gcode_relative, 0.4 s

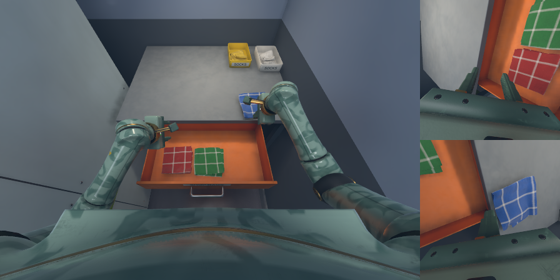R 536 -206 870, 42 5 -91, 91 0 42, 0. L 456 176 875, 60 -14 -78, -79 0 -61, 51. Base. Head 0 60. Camera 133 0 1357, 50 0 -87, 0 -100 0

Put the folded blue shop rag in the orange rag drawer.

T1 G91 G1 X0.0 Y0.0 Z0.0 A0.0 B0.0 C0.0 S0.2
T2 G91 G1 X0.3 Y-0.1 Z0.1
M100 (base) 48.8 0.0 0.1
